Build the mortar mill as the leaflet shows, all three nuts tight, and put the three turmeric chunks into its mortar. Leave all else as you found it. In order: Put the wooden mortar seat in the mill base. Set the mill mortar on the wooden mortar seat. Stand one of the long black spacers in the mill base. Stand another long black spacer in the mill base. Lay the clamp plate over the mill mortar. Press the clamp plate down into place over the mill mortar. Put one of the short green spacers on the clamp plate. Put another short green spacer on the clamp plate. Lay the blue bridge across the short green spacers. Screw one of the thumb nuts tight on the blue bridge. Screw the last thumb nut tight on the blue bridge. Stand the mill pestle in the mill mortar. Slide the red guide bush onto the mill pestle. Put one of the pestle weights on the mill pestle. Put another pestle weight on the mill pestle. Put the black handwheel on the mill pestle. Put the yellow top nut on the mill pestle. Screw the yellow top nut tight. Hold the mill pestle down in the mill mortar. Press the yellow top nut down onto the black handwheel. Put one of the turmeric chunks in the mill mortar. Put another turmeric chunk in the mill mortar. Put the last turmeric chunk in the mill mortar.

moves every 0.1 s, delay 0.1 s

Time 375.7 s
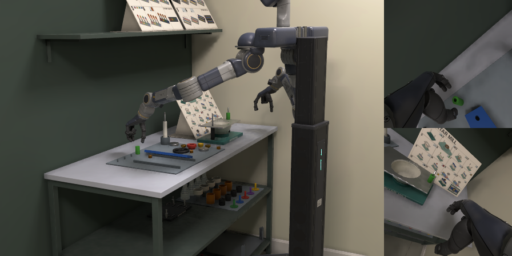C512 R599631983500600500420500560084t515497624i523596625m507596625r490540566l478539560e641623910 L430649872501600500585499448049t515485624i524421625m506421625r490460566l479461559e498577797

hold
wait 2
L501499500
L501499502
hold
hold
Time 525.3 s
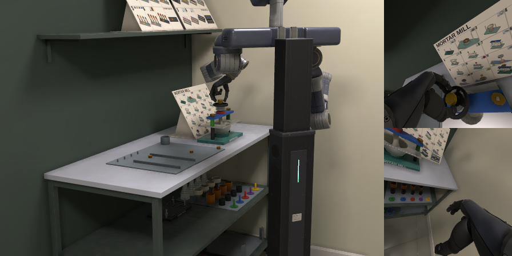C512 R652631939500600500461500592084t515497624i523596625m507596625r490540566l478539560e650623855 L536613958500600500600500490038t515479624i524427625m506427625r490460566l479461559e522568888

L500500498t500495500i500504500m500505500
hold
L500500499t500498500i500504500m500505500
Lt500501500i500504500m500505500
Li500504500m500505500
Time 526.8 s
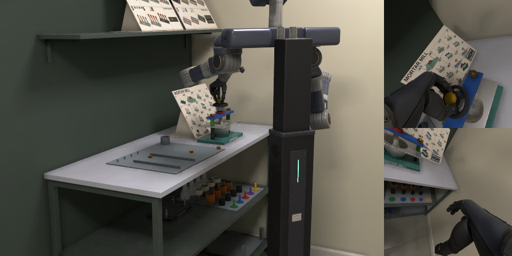C512 R652631939500600500461500592084t515497624i523596625m507596625r490540566l478539560e650623855 L536614958499600499542500409023t516475624i524437625m505438625r490460563l479461556e498573876

L501499499500547499500t501468488r500500497l500500498e477497482
L500499499500545499500r500500497l500500498
L499499499500543499500
L500499499500542499500r500499498l500499498e501500500
L500499499500542499500
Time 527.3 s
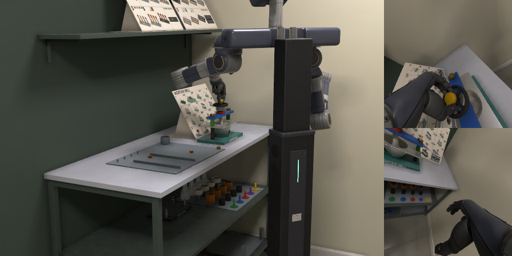C512 R652631939500600500461500592084t515497624i523596625m507596625r490540566l478539560e651623855 L536614958499600500457499410023t515475624i525437625m506438625r491460559l479460553e487573868

L500499498500542499500
L500499498500543500500r499499498l500499499
L500500498499543500500
L500499498500537500500
L500499498500520500500r500498499
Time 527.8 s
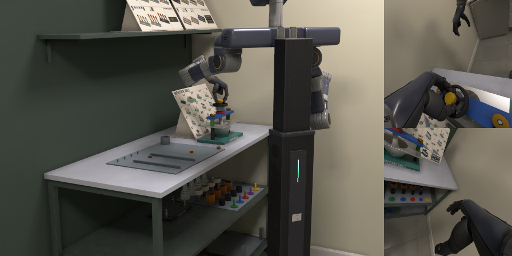C512 R652631939500600500461500592084t515497624i523596625m507596625r490540566l478539560e650623855 L537614958500600499405500468023t515475624i525437625m506438625r490459556l478459551e497570876

Lt502469489i497515495m499516493
Lt501477493i497511497m500513495
hold
L500499498t500486497i498507498m500508497
L500497498t500497499i501502499m499502499
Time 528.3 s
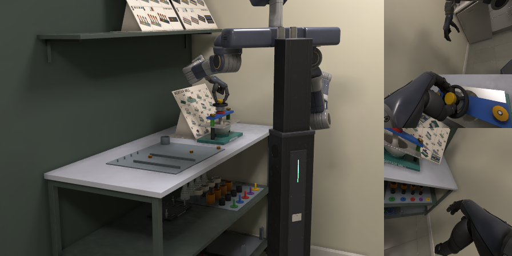C512 R652631939500600500461500592084t515497624i523596625m507596625r490540566l478539560e650623855 L537613958500600500402500478024t515476624i524437625m507437626r490457556l478459551e502568880

Lt500501500i501499500m499499500
L499497498t500502500i501498500m500498500
L499497498501494500500t500503500i500497500m500497500
L499499499501476500500t500504499i500494499m500493499r500501501l500501501e477508484
L499500499500462500500t500503500i499493500m500492500r500501502l500501504
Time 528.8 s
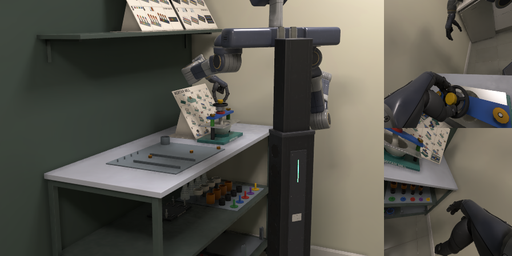C512 R652631939500600500461500592084t515497624i523596625m507596625r490540566l478539560e650623855 L537613958499600500405499469031t515479625i525434625m506434626r490457556l478459551e500568879

L499499498500458500500t500501500m500494500r500502506l500501503
L500499498501457500500t500499500m501497500r500501504l501501506
L500499499501457499500t500498500
L501499499500458499500r500502503l501501504
L500499500500458500500r500502503l500500502
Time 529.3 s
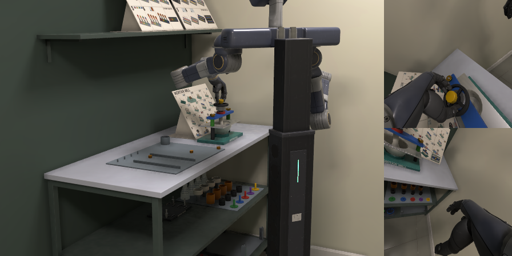C512 R652631939500600500461500592084t515497624i523596625m507596625r490540566l478539560e651623855 L536613958499600500456500410038t515480624i524428625m506427625r490459561l479460558e487572868

L499500500500456500500t500499500r500501503
L500500499500455500500l500500501
L500499498500452500500r500499501
L499499499500449500500r500499501
L499499499500447501500r500499501e539494528
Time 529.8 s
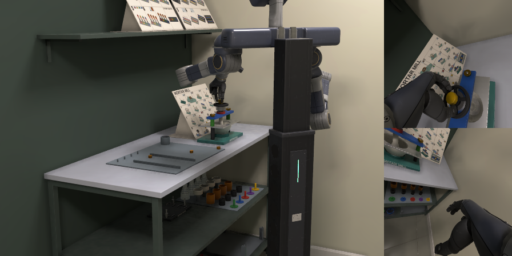C512 R652631939500600500461500592084t515497624i523596625m507596625r490540566l478539560e651623855 L536613958500600500540500408037t515479624i524428625m507427625r490460565l479461560e493571873

L500499498500447501500
L499499498500447501500r500500501
L499500497499447500500e554491523
L500500496499461500500
L501500496499483500500
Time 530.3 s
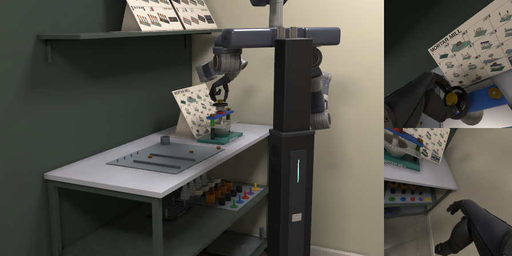C512 R652631939500600500461500592084t515497624i523596625m507596625r490540566l478539560e651623855 L536613958500600501598500482037t515479624i524428625m507427625r490460566l479461560e517568887

hold
hold
hold
hold
L500499499
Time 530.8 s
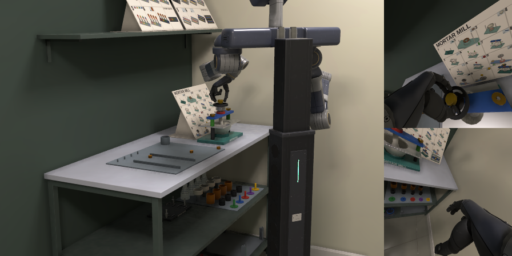C512 R652631939500600500461500592084t515497624i523596625m507596625r490540566l478539560e651623855 L536613958500600500599500490037t515479624i524428625m507427625r490460566l479461560e522567888

Lt500495500i500505500m500505500
L499500499
Lt500495500i500505500m500505500
L499500498t500496500i500505500m500505500
Lt500501500i500505500m500505500
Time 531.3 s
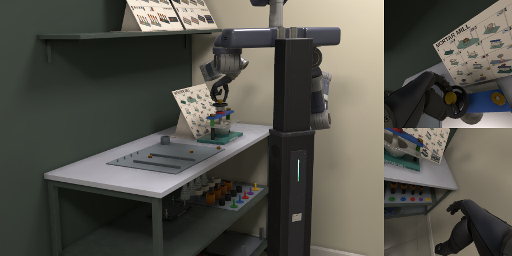C512 R652631939500600500461500592084t515497624i523596625m507596625r490540566l478539560e651623855 L536613958500600500599500490029t515476624i524433626m507432625r490460566l479461560e522567888

Li499500500m500505500
Lt501488497i499505498m500504498r500500499l500500499
L500501498t503474493i498509497m499507496r500500497l500500497
L500502499500510500500t504464487i498516495m499512494l501500497
L499501500500531500500t504467488i498516495m499514494r500500497e468504490
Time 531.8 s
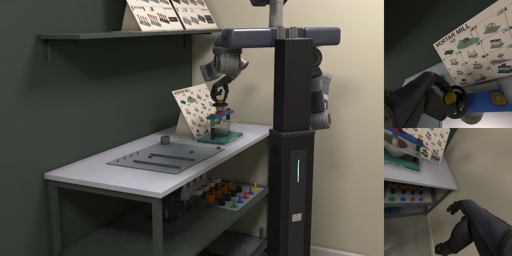C512 R652631939500600500461500592084t515497624i523596625m507596625r490540566l478539560e651623855 L536613958500600500599500488024t515474624i524435625m506435625r490460564l478461558e522567888

L499500499500546500500t503469488i498518494r500500497l501499497
L499500498500552500500m500515494r500500497
L499501498500553499500r500500497e454506474
L500501498500553499500r500500497l500500498
L501500499500552500500
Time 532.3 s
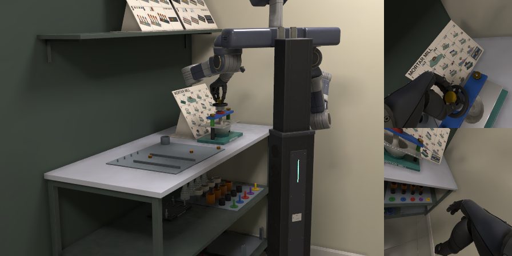C512 R652631939500600500461500592084t515497624i523596625m507596625r490540566l478539560e651623855 L536613958500600500553500415023t516473624i525435625m507435625r490460560l479460554e500570878

L501501499500549500500r500499498l500500498e474501478
L501501499500546499500e480495484
L500500499500544499500
L500500498500542499500t502469488m499514494r499499499l500499499
L500500498500541499500
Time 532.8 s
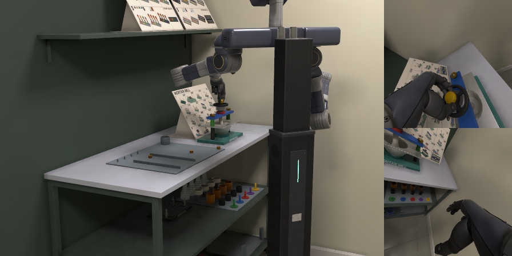C512 R652631939500600500461500592084t515497624i523596625m507596625r490540566l478539560e651623855 L536613958499600500467499406023t516473624i525435625m507435625r491459558l479460552e487570868

L500500499500541500500
L500501499500542500500r500499499l500499499
L500501498500543500500
L500501498499544500500
L500500498500533500500
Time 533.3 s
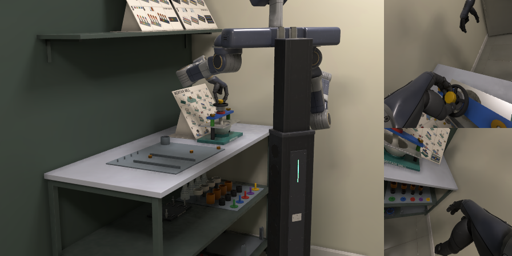C512 R652631939500600500461500592084t515497624i523596625m507596625r490540566l478539560e651623855 L536613958500600500409500458023t515473624i525435625m506435625r490458556l478458551e494571874

L501500498500514500500
L500500498500503501500
hold
hold
L499500498t503471489i496517494m500513495r500499499
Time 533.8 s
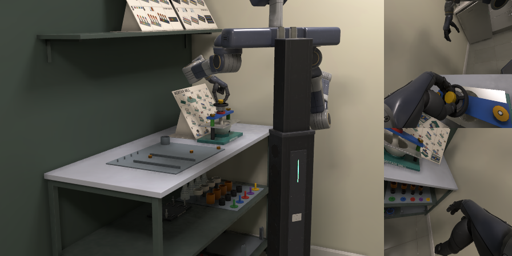C512 R652631939500600500461500592084t515497624i523596625m507596625r490540566l478539560e650623855 L537613958500600500402500478023t515473624i525435625m506435625r490458556l478458551e501567880

L499499498t501485496i498508498m500507498
L499497498t500501500i501500500m499500500r500501500e499494502
Lt500501500i501498500m500498500r500501501
L499498499500497500500t500502500i500497500m500497500
L499499499500481500500t500503500i500496500m500496500
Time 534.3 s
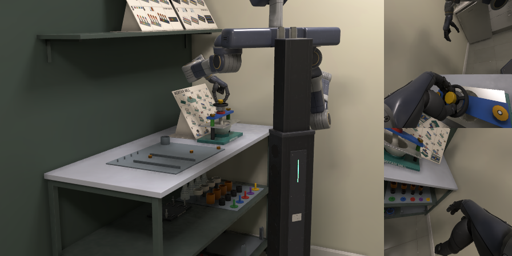C512 R652631939500600500461500592084t515497624i523596625m507596625r490540566l478539560e651623855 L537613958500600500402500478028t515476624i526433625m506433625r490458556l478458551e501566880

L499499499500465501500t500506500i499494500m500494500r500501502l500501502
L499499498501458500500t500504500r500501504l500501503
L500498498501457499500t500502500i499497500m500498500l501502506e477503480
L501499499500458499500i499500500r500501506l500501504e485500486
L501499499500459500500t500499500l500500503
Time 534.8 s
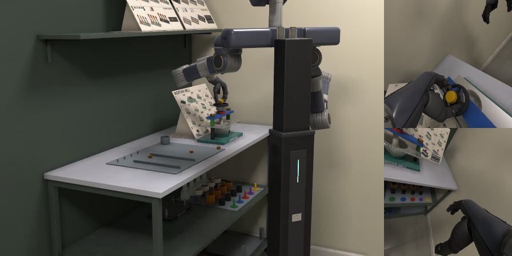C512 R652631939500600500461500592084t515497624i523596625m507596625r490540566l478539560e651623855 L536613958499600500438499421039t515480624i524427626m506427625r490459560l478460555e489571869

L500499499500459500500r500500504l500500502
L499499500501458500500r500500502
L500500499501456500500r500500502
L500499499500454500500l500500501
L499499499500450500500e528495525
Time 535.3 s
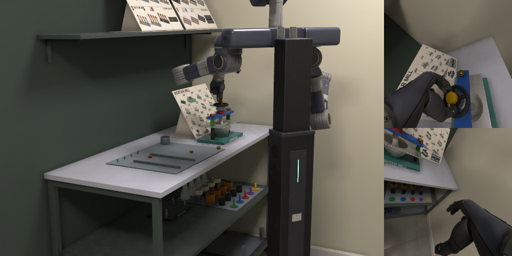C512 R652631939500600500461500592084t515497624i523596625m507596625r490540566l478539560e651623855 L536613958500600500515500401037t515479624i524427625m506427625r490460566l478460558e489569870

L499500499500448500500
L499500499500447500500l501501501e543495528
L500499498499447501500
L500499497499447501500
L500500496499453500500
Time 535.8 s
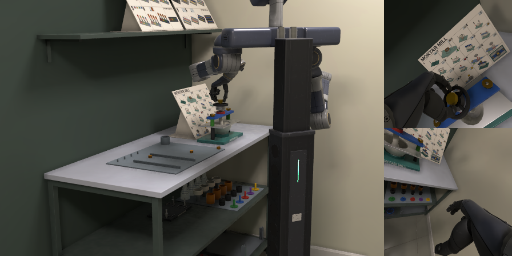C512 R652631939500600500461500592084t515497624i523596625m507596625r490540566l478539560e650623855 L536613959500600501591500458037t515479624i524427625m506427625r490460566l479461559e508567884

L500500496499473500500
hold
hold
hold
hold
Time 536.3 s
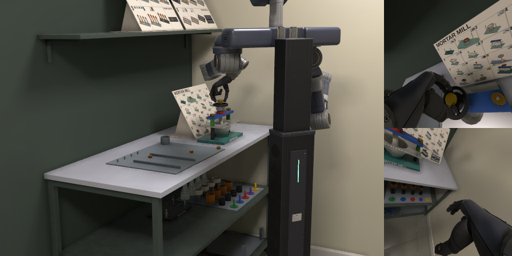C512 R652631939500600500461500592084t515497624i523596625m507596625r490540566l478539560e650623855 L536613958500600500600500490037t515479624i524427625m506427625r490460566l479461559e522566889

hold
L500500499t500495500i500505500m500505500
hold
L499500498t500495500i500505500
Lt501500500i500506500m500505500
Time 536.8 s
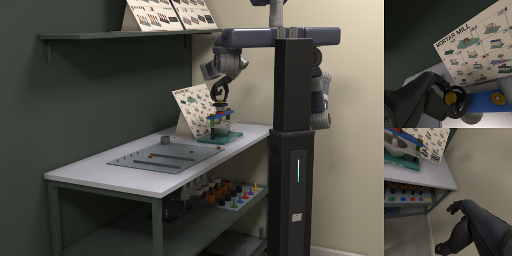C512 R652631939500600500461500592084t515497624i523596625m507596625r490540566l478539560e650623855 L536613958500600500600500490030t515476624i524432626m506432625r490460566l479461559e522566889

Lt500501500i500506500
Li500501500m500505500
L500501499m500505500
L500502499500504500500t500497500i500502500m501500500e496497500
L500501499500522500500t501485497i499509498m500505498r500499499l500500499
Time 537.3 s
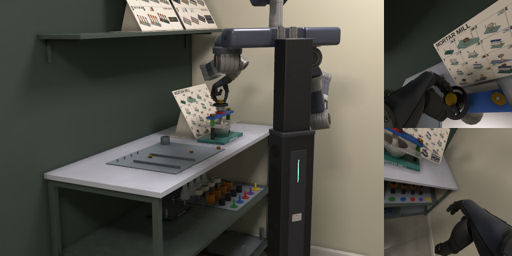C512 R652631939500600500461500592084t515497624i523596625m507596625r490540566l478539560e650623855 L536613958500600500599500489028t515478625i524434626m506437626r490460566l479461559e522566889

L499500499500542500500t502475493i498514496m500508496r500500497l500500497
L498500498500551500500t502478494i498511496l501500497e450508478
L499500498500552499500t502477493i498513496m499510496r500500497
L500499499500553499500t502474492i498515495m499511495r500500497l501499498e456502473
L501499499500552499500t502471490i497516494m499513494l500500498
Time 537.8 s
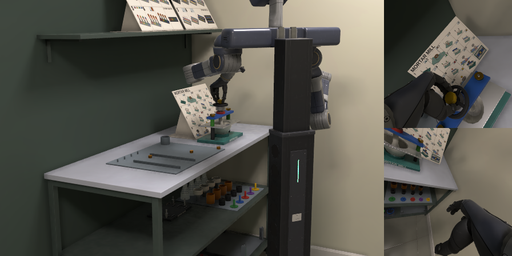C512 R652631939500600500461500592084t515497624i523596625m507596625r490540566l478539560e651623855 L536614958500600499559500419024t516475624i524436626m506437625r491460563l479461556e501568880

L501500499500549500500t502468488i497518493m500513493r500500497l500500498
L501499499500547499500m500513494r500500497l500500498e478498481
L500499499500545499500l500499498
L500499499501542499500r499499497l500499498
L500499499500541499500
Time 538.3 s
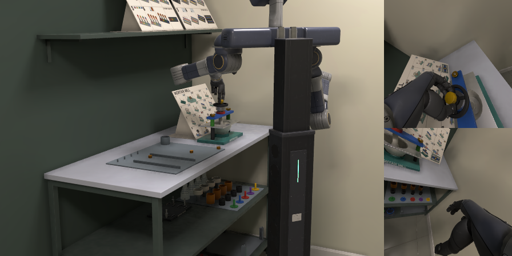C512 R652631939500600500461500592084t515497624i523596625m507596625r490540566l478539560e651623855 L536614958499600500473499404023t515474624i525436625m506438624r491460559l479460553e486568868

L500499499500540499500e508502508
L500499498500540499500r500499499l500499499
L500499498500541500500
L500500498499543500500
L500499498499540500500i496519493r500499499
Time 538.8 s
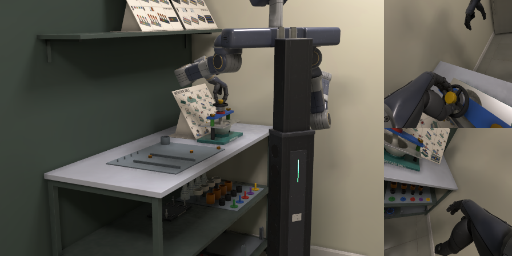C512 R652631939500600500461500592084t515497624i523596625m507596625r490540566l478539560e651623855 L537614958499600500413499451023t515474624i525436625m506437625r490459557l478459551e492570872

L500499497500524500500
L500499497
hold
Lt505469488r500499500
Lt503478493i497513496m500510496
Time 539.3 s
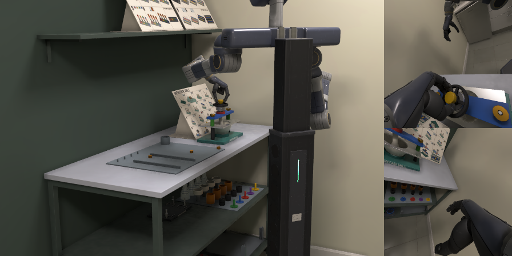C512 R652631939500600500461500592084t515497624i523596625m507596625r490540566l478539560e651623855 L537614958500600500402500479023t514474624i525436625m506437625r490458556l478459551e501567880

L499497498t501493499i499504499m500503499r500500499
L499496498t500501500i500499500m500499500r500501500
Lt500502500i500498500m500498500
L499497498501496500500t500503500i500497500m500497500
L499498499500479500500t500503500i500496500m500496500e481506486
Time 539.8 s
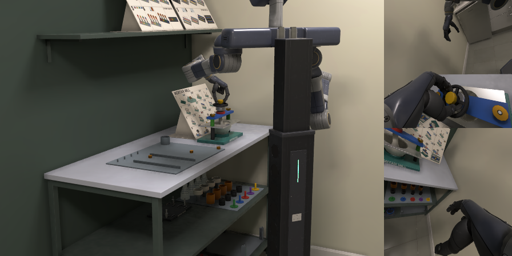C512 R652631939500600500461500592084t515497624i523596625m507596625r490540566l478539560e651623855 L537613958499600500403499478028t514477624i525433626m505435625r490458556l478459551e501566880

L499500499500463500500t501504500i500493500m500493500r500502503l501502502
L499500498501458500500t501502500i499495500r500501506l500502505
L500499498501458500500m501496500e477500480
L501499499500458499500t500499500r500500503e485497487
L501499500500459499500r500500502l500500502
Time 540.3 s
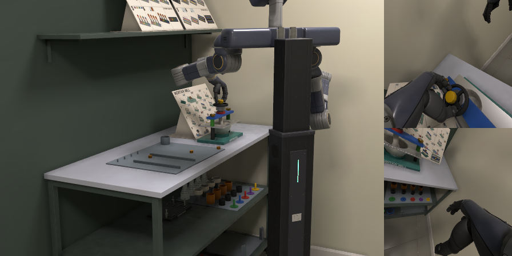C512 R652631939500600500461500592084t515497624i523596625m507596625r490540566l478539560e651623855 L536613958499600500439499420038t515480624i524427626m506427625r490460562l478461556e488569869

L501500499500459500500t500499500r500500502
L499499499500458500500l501500502
L499499499501456500500r500500502
L499499499501453500500r500500502l501500502
L499499499500450500500e529495525
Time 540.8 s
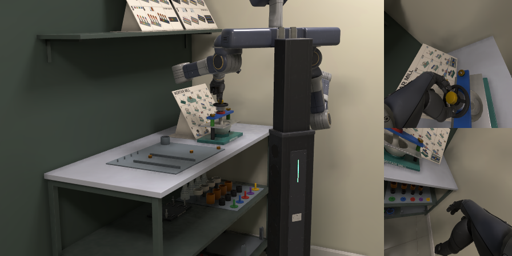C512 R652631939500600500461500592084t515497624i523596625m507596625r490540566l478539560e651623855 L536613958500600500516500401038t515479624i524427626m506427625r490460564l479461558e488567870

L500500499500448500500l500500501
L500500499500447501500r500500501e545496529
L500500498499446501500
L499499498499446500500
L500500496499455500500e548494517
